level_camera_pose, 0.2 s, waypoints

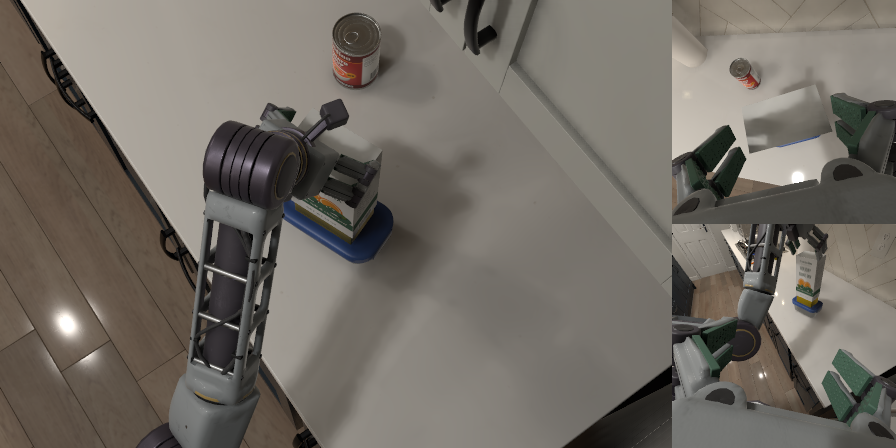R -23 970 -16, -20 54 82, 95 33 1, 112. L -14 1010 459, 30 85 44, 82 0 -57, 112. Camera 1311, 0 94 34, 100 0 0
R494743246480554582595533501112 L496753365530585544582500443112

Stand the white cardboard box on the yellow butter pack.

L482743357539582542573500432112
